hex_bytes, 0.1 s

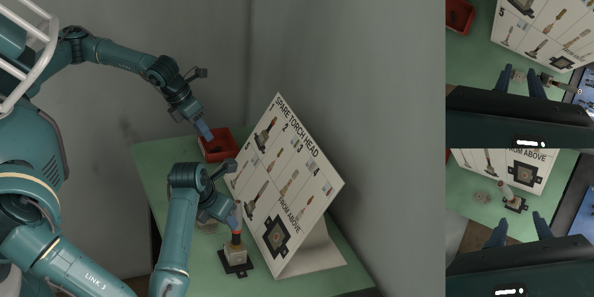R 20 1027 1212, 34 85 41, 77 0 -63, 50. L -26 1009 1523, 49 87 3, 44 -21 -87, 32. Base. Camera 1239, 1 57 82, 100 -2 0

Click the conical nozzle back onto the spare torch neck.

7F58027F88008008008B0800800800800800800B59800800800
